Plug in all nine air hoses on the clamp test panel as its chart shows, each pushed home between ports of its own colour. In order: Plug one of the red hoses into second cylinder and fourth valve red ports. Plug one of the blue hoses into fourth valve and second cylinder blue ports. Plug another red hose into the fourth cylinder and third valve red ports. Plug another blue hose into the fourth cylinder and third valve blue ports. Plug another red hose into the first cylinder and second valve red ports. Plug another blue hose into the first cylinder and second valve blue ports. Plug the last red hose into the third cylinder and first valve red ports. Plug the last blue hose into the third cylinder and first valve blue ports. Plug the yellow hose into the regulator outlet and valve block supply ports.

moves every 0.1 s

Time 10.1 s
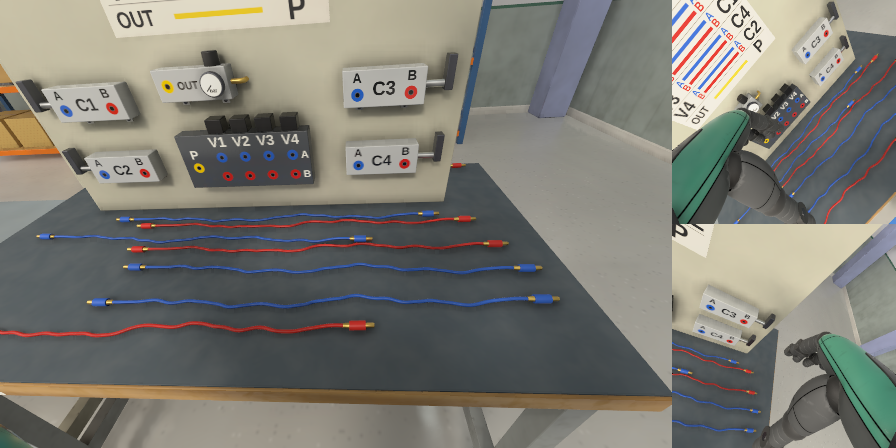C536 R533475334499600500533501594096t515488623i521606624m504606625r487607622l472604602e547482251 L441485310500600500467500405096t515512623i521394624m504394625r487393622l472396602e387495248 E520527

hold
E490498
E466492
E439485
E425482
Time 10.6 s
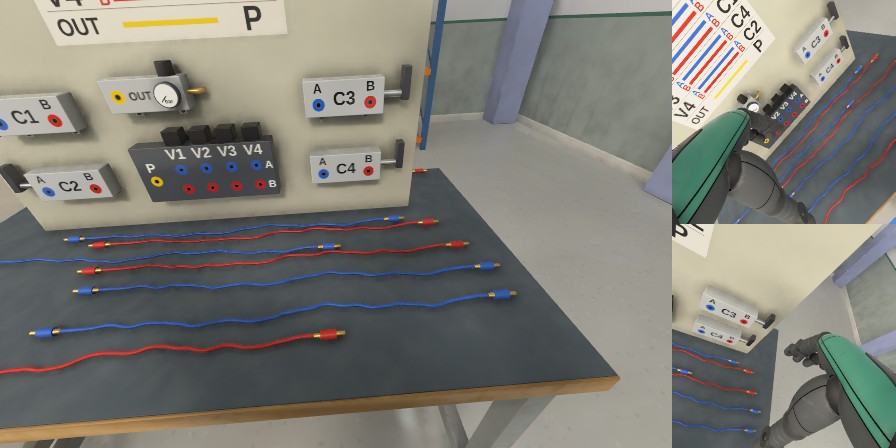C534 R517475338499600499519501598096t515488623i521606624m504606625r487607622l472604602e542483258 L429485300500600500482500402096t515512623i521394624m504394625r487393622l472396602e385495230 E511525

E433484
hold
hold
hold
hold
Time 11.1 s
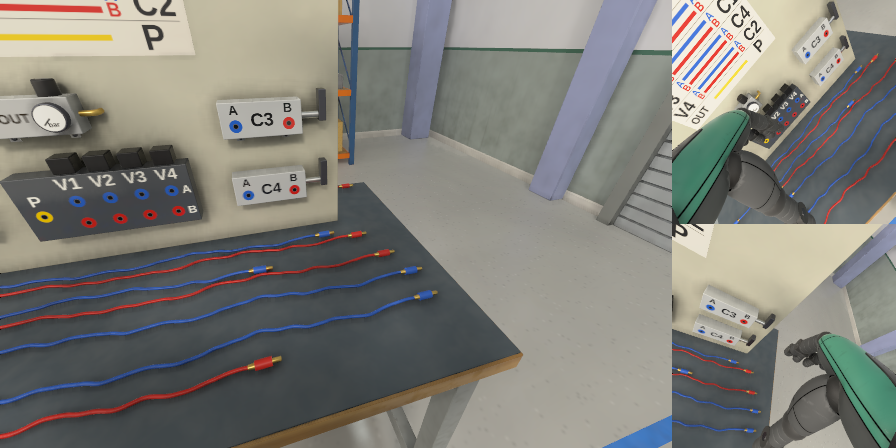C532 R495476339499600499500501600096t515488623i521606624m504606625r487607622l472604602e536484265 L417486286500600500500500400096t515512623i521394624m504394625r487393622l472396602e386496209 E500522

hold
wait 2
R500498499e500498499 L500498499
R500490497e497493498 L500491498e499493499
R500480496501500500500e492486495 L500482497501500500500e499484497
R500473497e477485491 L500475496e500476496
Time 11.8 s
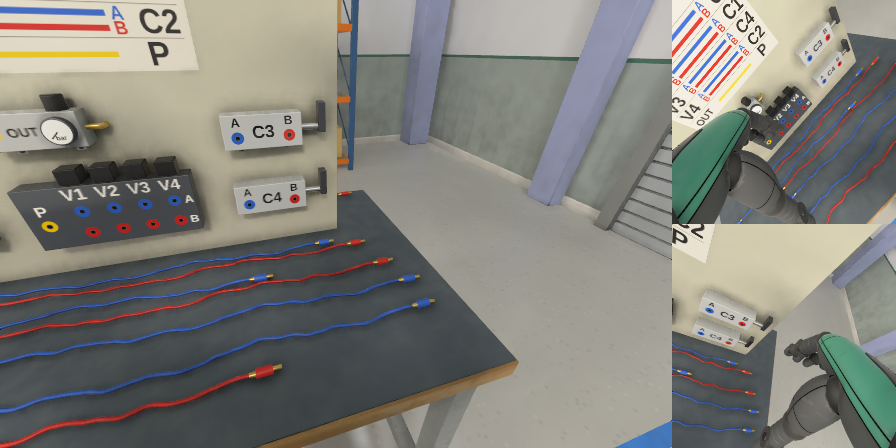C531 R495476339499600500500500600096t515488623i521606624m504606625r487607622l472604602e534485265 L416486287500600500501500400096t515512623i521394624m504394625r487393622l472396602e386497209 E500522

R500469494501500500500e480481489 L500473497e501472496
R499463489502500500500e493474487 L500473500e502471497
R500462488502500499500e500471487 L501476502e501473498
R501469491501500499500e500474490 L501482503e499476498
R500482495500500500500e501481495 L500491503499500500500e497484499
